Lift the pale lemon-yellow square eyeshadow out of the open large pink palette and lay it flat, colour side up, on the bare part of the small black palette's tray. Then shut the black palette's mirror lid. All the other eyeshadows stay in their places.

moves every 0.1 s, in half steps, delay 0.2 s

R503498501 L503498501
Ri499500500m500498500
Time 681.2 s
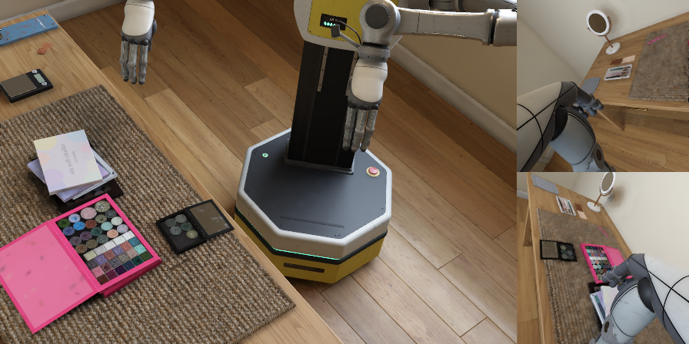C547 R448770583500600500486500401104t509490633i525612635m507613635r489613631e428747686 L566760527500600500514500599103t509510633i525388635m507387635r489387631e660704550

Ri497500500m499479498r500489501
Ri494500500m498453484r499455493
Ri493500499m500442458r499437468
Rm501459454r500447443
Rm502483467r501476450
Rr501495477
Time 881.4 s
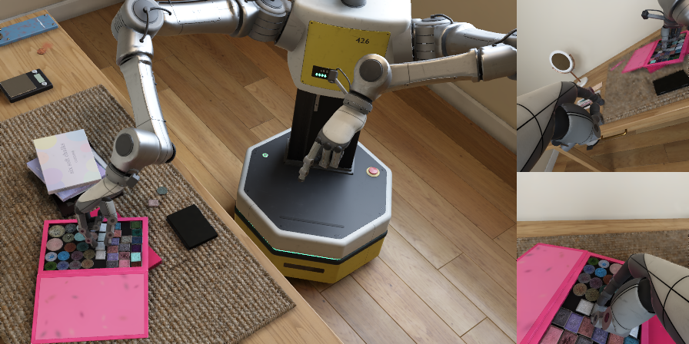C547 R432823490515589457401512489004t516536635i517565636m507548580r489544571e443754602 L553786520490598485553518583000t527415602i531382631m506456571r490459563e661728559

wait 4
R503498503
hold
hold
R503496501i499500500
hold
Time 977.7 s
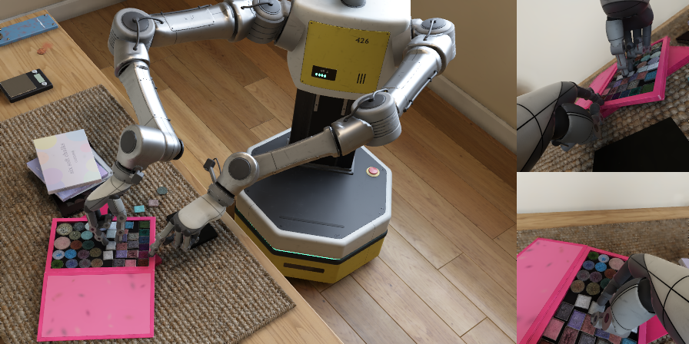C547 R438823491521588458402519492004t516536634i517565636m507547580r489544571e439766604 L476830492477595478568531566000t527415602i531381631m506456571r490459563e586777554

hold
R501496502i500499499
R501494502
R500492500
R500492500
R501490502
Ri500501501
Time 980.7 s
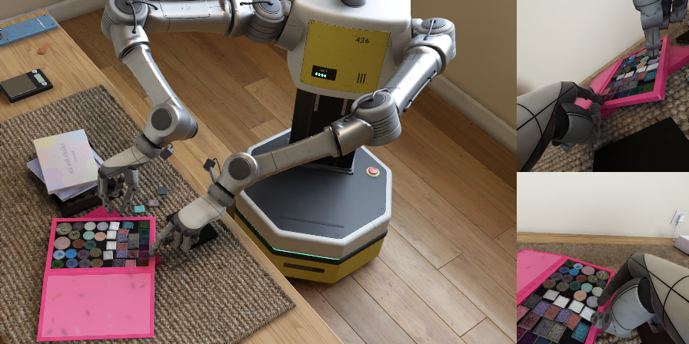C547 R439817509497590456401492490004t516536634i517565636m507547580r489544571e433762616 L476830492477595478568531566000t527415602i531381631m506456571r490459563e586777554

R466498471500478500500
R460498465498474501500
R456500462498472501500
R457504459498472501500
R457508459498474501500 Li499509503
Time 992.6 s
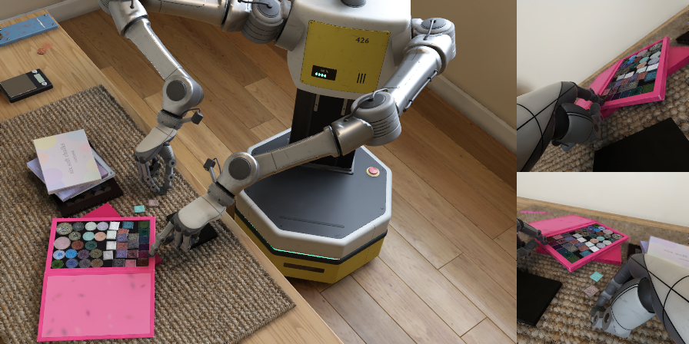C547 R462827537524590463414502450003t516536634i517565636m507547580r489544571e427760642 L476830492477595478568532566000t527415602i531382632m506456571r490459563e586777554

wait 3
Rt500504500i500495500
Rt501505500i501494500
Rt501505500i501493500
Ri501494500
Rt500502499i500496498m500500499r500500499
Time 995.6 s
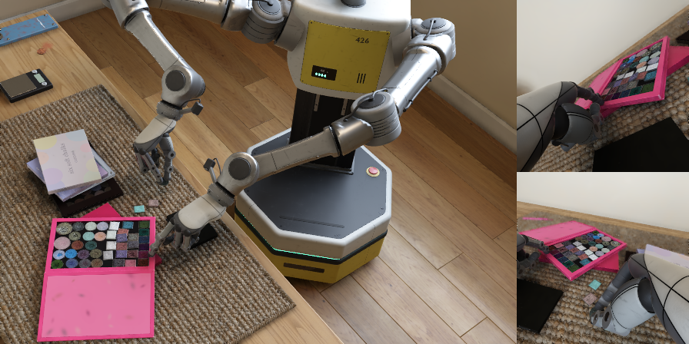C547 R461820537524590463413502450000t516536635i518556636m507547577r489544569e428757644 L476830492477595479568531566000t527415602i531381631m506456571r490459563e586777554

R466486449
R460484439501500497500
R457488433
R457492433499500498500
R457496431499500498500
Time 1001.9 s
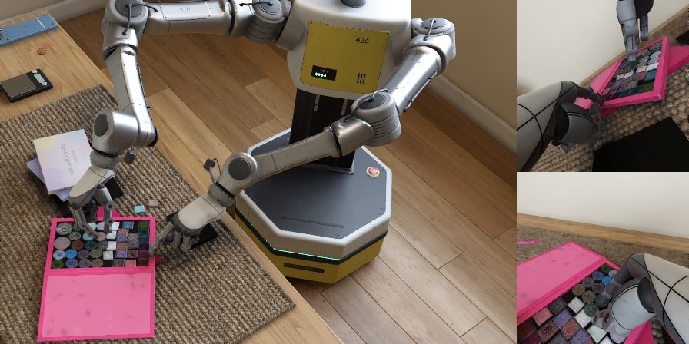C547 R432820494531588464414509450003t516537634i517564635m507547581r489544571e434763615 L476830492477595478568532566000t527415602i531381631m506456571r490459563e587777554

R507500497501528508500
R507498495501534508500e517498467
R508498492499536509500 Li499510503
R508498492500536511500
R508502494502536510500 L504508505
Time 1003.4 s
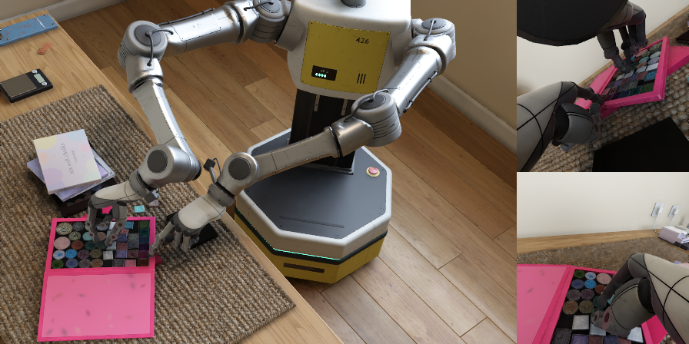C547 R434822489485590459402492519003t516537634i517564635m507547581r489544571e447765592 L476830492477595478568532566000t527415602i531381631m506456571r490459563e587777554

hold
R500500500 Li499509503
hold
R503500501
R503500501
hold
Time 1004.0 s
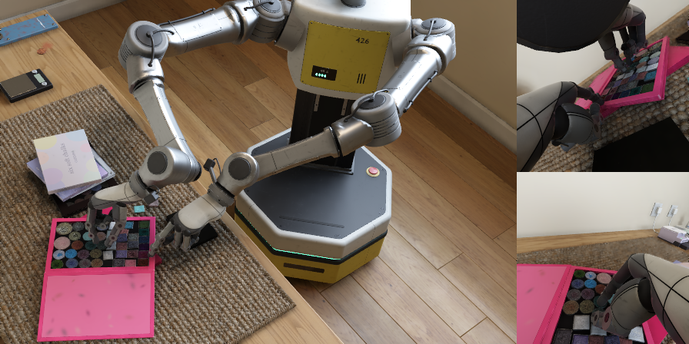C547 R434822489485590459402492519003t516537634i517564635m507547581r489544571e447766592 L476830492477595478568532566000t527415602i531381631m506456571r490459563e587777554

R501500502
hold
Li500509503
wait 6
R500498500
hold
R501498502
hold
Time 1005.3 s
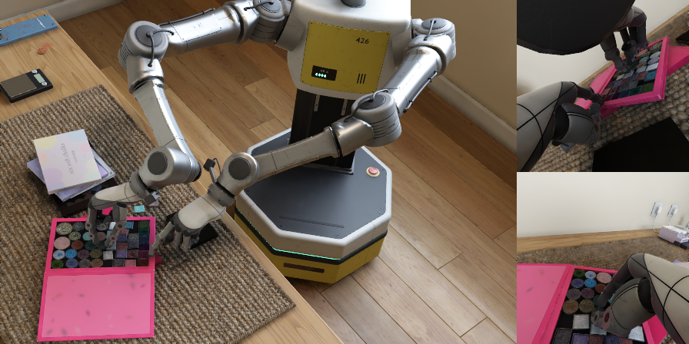C547 R434822489485590459402492519003t516537634i517564635m507547581r489544571e447766592 L476830492477595478568532566000t527415602i531381631m506456571r490459563e587777554

Li500510502
R501500502
hold
R499498503
Li499509503
hold
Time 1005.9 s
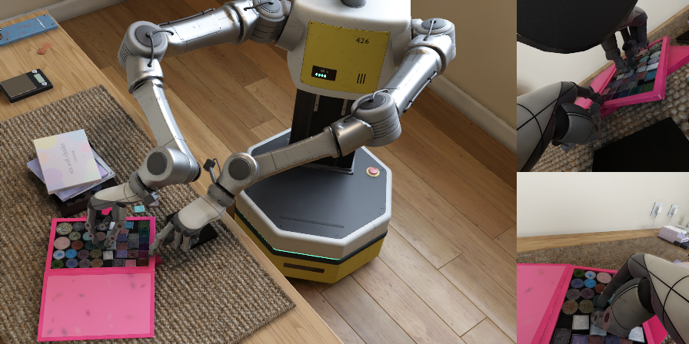C547 R433822490485590459402492519003t516537634i517564635m507547581r489544571e447766592 L476830492477595478568531566000t527415602i531381630m506456571r490459563e586777554

Li499509504
hold
Li499511504
R500498500
hold
R501498502
hold
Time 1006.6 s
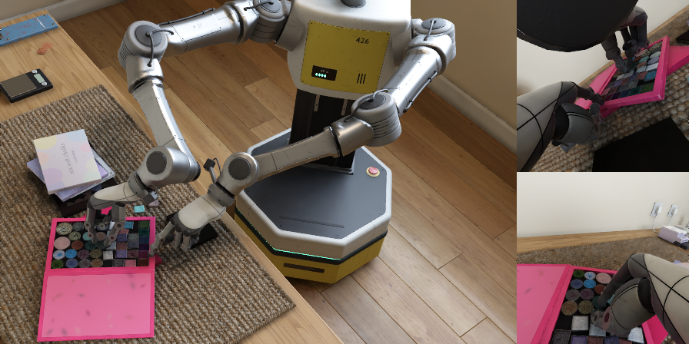C547 R433822490485590459402492519003t516537634i517564635m507547581r489544571e447766592 L476830492477595478568532566000t527415602i531381631m506456571r490459563e586777554

R499498503
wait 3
Li499510503
hold
R501498502
R499498503
hold
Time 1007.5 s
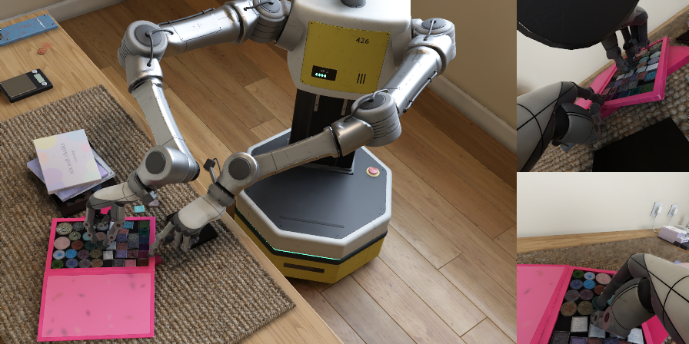C547 R433822490485590459402492519003t516536635i517564635m507547581r489544571e447766592 L476830492477595478568532566000t527415602i531382631m506456571r490459563e586777554

hold
hold
hold
hold
R501498502
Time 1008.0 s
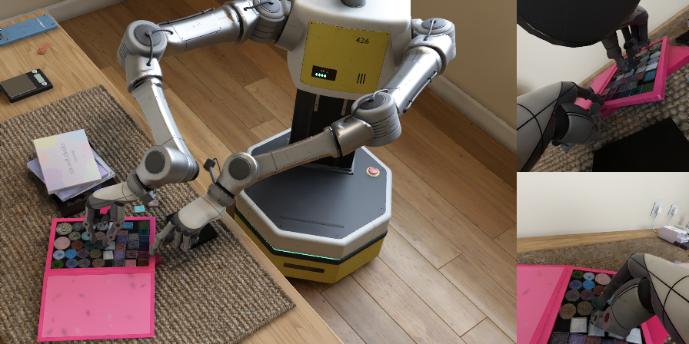C547 R432822490485590459402492519003t516536635i517564635m507547581r489544571e447766593 L475830492477595478568532566000t527415602i531382631m506456571r490459563e586777554

hold
hold
R500500500 Li500509503
R498500501
R499498503
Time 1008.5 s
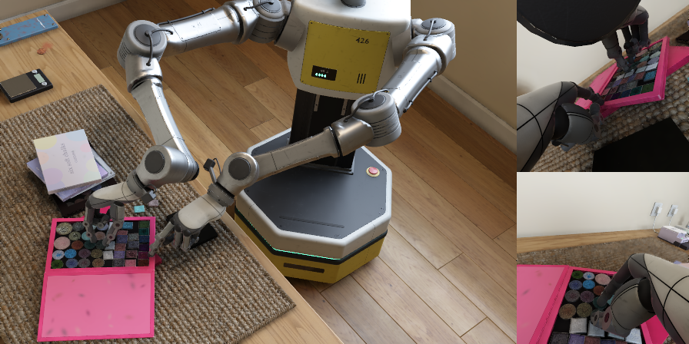C547 R432822490485590459402493519004t516536635i517564635m507547581r489544571e447766593 L476830492477595478568532566000t527415602i531382631m506456571r490459563e586777554

hold
hold
hold
hold
R501498502
hold
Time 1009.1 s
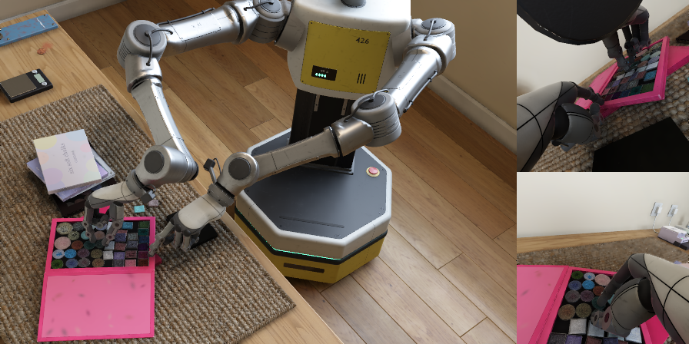C547 R432822490485590459402492519003t516536635i517564635m507547581r489544571e447766593 L476830492477595478568532566000t527415602i531381631m506456571r490459563e587777554

hold
R502498499
R502496499 Li499509504
R503494501
R503492501
R503492501 Li499510503
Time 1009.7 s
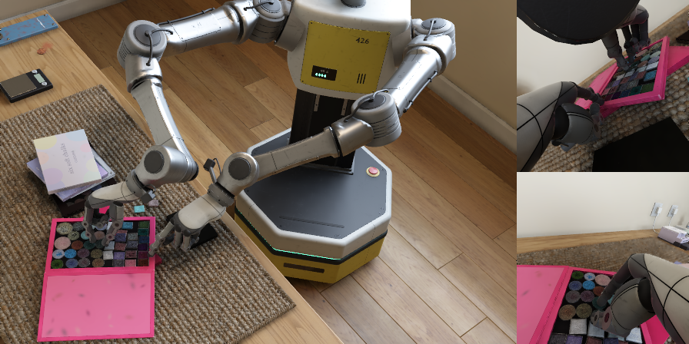C547 R432822490485590459402492519003t516536635i517564635m507547581r489544571e447766593 L476830492477595478568532566000t527415602i531381632m506456571r490459563e587777554

Li499511503
R501496502
Li499509502
Li500508502
L506510504
R501496508498496501500
R502494516498492501500 Li499509503
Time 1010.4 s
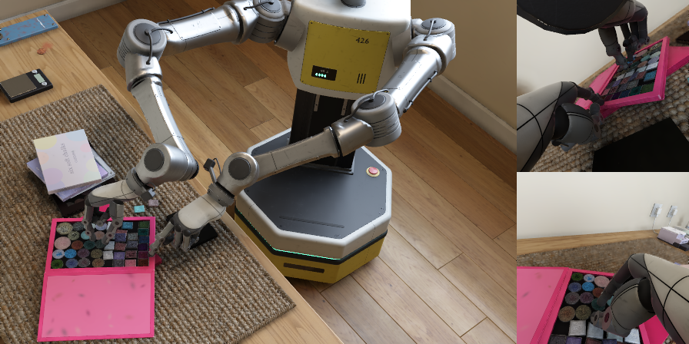C547 R432821490485590459402492519003t516536635i517564635m507547581r489544571e447765593 L476830492477595478568532566000t527415602i531381631m506456571r490459563e587777554

R501492523500490500500
R500492526500488500500
R500494526500488500500
R500494522500488500500
R502494514500492500500
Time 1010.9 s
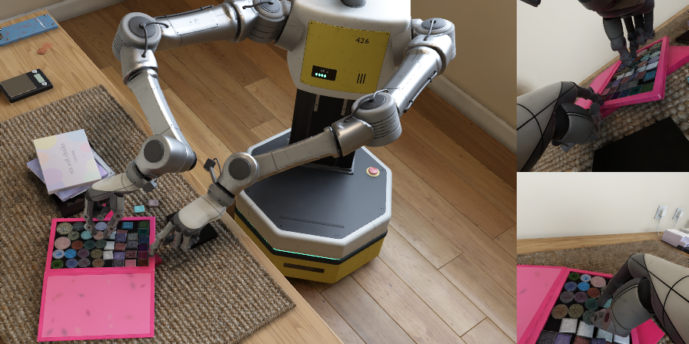C547 R432820495488590457401492511003t516536635i517564635m507547581r489544571e441764601 L476830492477595479568531566000t527415602i531381631m506456571r490459563e587777554

R502496510500494500500
hold
R501498502 Li499510503
hold
hold
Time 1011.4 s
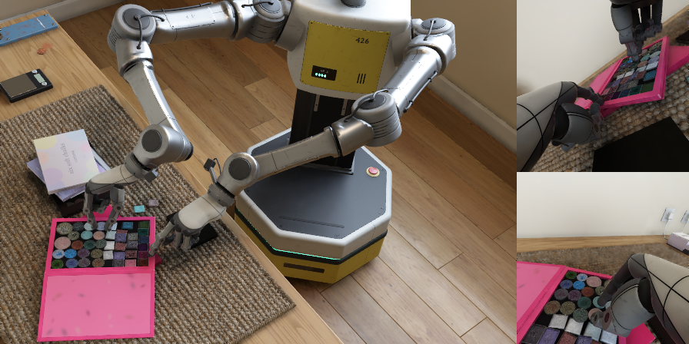C547 R432819498491590456400492505003t516536635i517564635m507547581r489544571e439763604 L476830492477595479568531566000t527415602i531381631m506456571r490459563e587777554

L503504503
L503500503
L504494505
L507486506i499508503
R504496505 L513468510
R508496508500498500500 L522450517
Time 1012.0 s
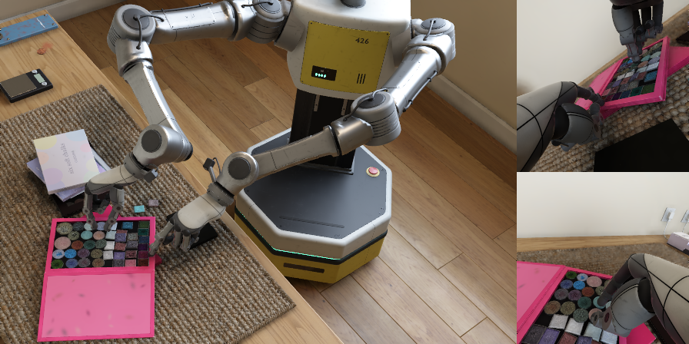C547 R432819498491590457400492505003t516536635i517564635m507547581r489544571e439763604 L476829492478595479569530566000t527415602i531385632m506456571r490459563e587776554

R511496511500496500500e499494503 L539436525i500495499e543444482
R513496512500496500500 L555432529i501492497e560438477
R516496513498496501500 L569436532i501492497e575438478
R517496515500494500500 L576446533
R518496517500492500500 L581452534
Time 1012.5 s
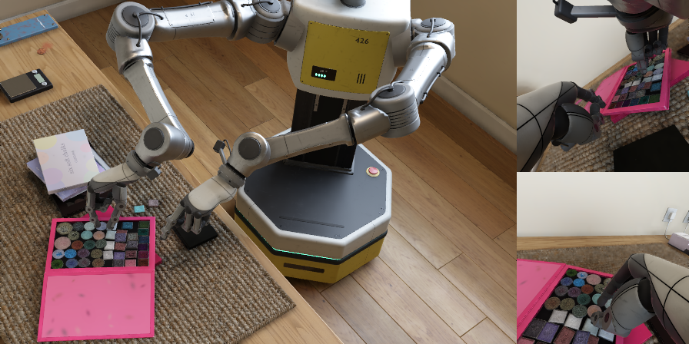C547 R434819500492590456400492502003t516536635i517564635m507547581r489544571e438762606 L485815497478595479568530566000t527415602i531384632m506456571r490459563e602762548

R518496517500492500500 L584456535
R518498517500494500500 L585458534
R518498517500494500500 L585458534e582454501
R517496515500494500500 L585460534
R518496517500494500500 L588462535
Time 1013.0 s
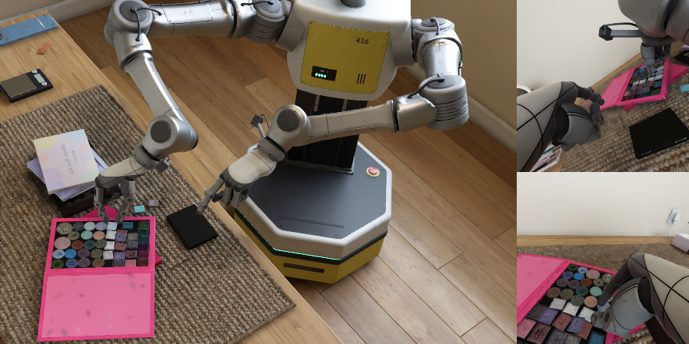C547 R439819504494589455400492496003t516536635i517564635m507547581r489544571e436761610 L506803506478595479568531566000t527415602i531381631m506456571r490459563e626750545

R518496517500494500500 L587462533
R519498514502492499500 L587462533
R516498513502492499500 L585462534e579462524
R514496514500494500500 L583462533
R513496512 L572468529
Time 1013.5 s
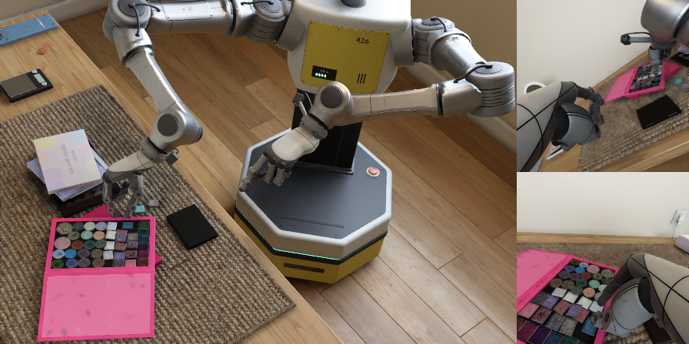C547 R443818507497590456401492490003t516536635i517564635m507547581r489544571e435760614 L529793515478595479568531566000t527415602i531381631m506456571r490459563e649742549

R513496510500496500500 L559474523
R509498507 L544480517
R507498506500498500500 L531486511
L516494507
L506498504
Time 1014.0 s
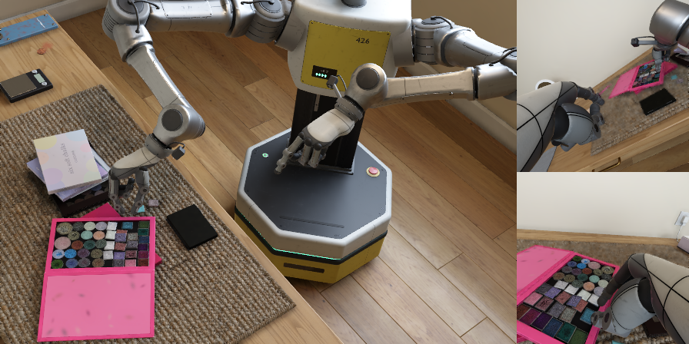C547 R446818510499590456401492486003t516536635i517564635m507547581r489544571e434760615 L544786521478595479569530566000t527415602i531381631m506456571r490459563e663737555

hold
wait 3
R503496501 L503498501
R503494503
hold
hold
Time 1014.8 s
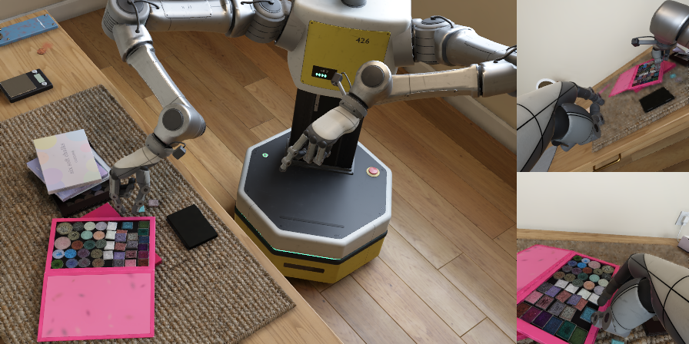C547 R446818510499590456401492486003t516536635i517564635m507547581r489544571e434760615 L545786521479596480569529566000t527415602i531381631m506456571r490459563e663736555

hold
R500498494500504500500
R499500487500508500500
R501506480500510500500
R501512480500510500500
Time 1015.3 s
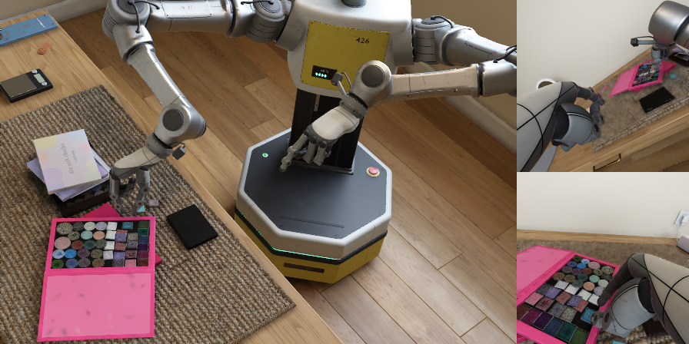C547 R446818508498590456401492489003t516536635i517564635m507547581r489544571e435760614 L545786521479596480569529566000t527415602i531381631m506456571r490459563e663736555

R500516485500508500500
R499514492498506501500
R501510497e507502486
R500506500500502500500
hold
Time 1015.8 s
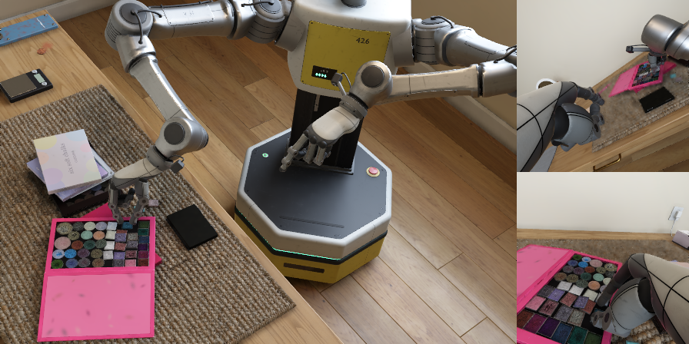C547 R445822505495589456400492495003t516536635i517564635m507547581r489544571e437762608 L545786521479596480569529566000t527415602i531381631m506456571r490459563e663737555

hold
R503498503
hold
hold
R501498502
hold
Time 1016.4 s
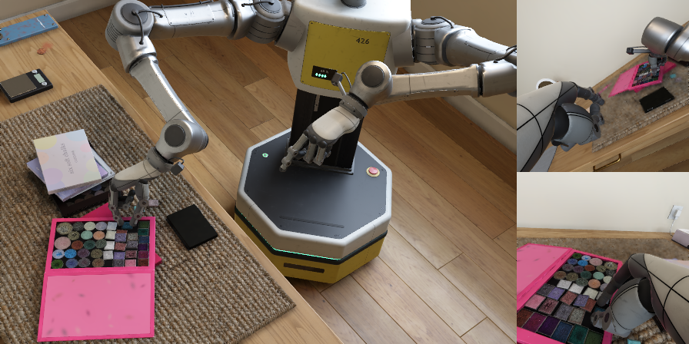C547 R445823505495590456400493496003t516536635i517564635m507547581r489544571e437762608 L545786521479596480569529566000t527415602i531381631m506456571r490459563e663737555

R503500501
R503500501
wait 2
R503498503
hold
R501498502
hold
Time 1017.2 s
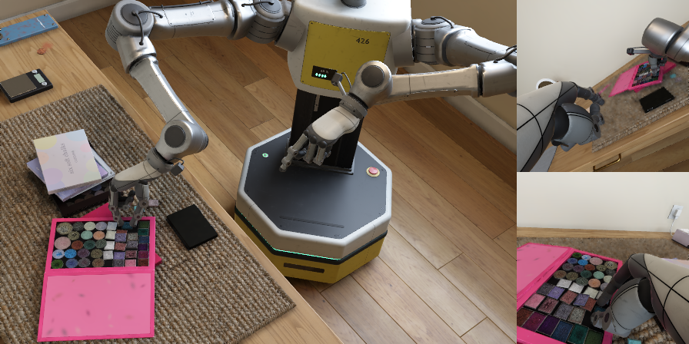C547 R445823505495590456400493496003t516536635i517564635m507547581r489544571e437762608 L545786521479596480569529566000t527415602i531381631m506456571r490459563e663737555

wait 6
R501498502
hold
hold
R501496502
hold
hold
R501498502
hold
hold
R501496502
hold
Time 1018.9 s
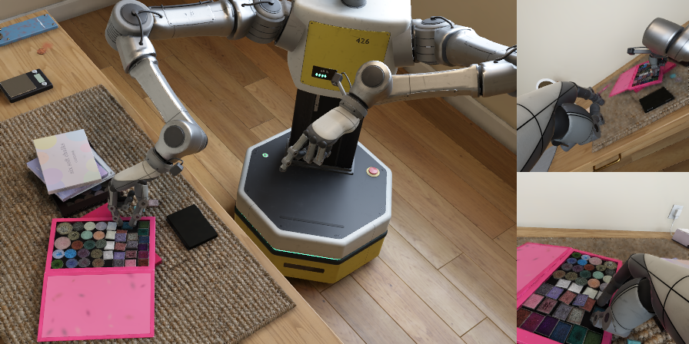C547 R444823505495590456400493496003t516536635i517564635m507547581r489544571e437762608 L545786521479596480569529566000t527415602i531381631m506456571r490459563e663737555

hold
R501498502
hold
hold
R501496502
hold
hold
R501498502
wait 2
R501496502
hold
R500498500
R500498500
R501498502
hold
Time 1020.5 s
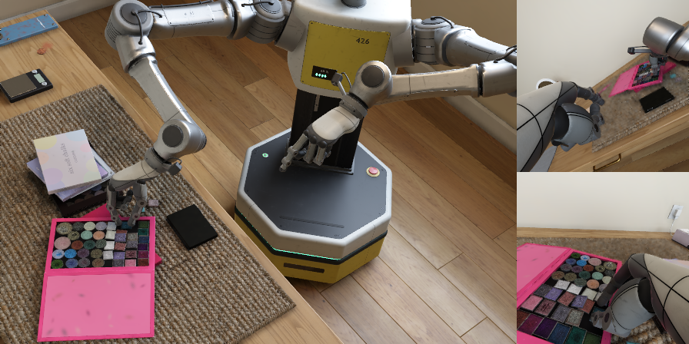C547 R444823505495590456400493496003t516536635i517564635m507547581r489544571e437763608 L545786521479596480569529566000t527415602i531381631m506456571r490459563e663737555

hold
R501496502
hold
hold
R501498502
hold
hold
R501496502
hold
hold
R501498502
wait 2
R501496502
hold
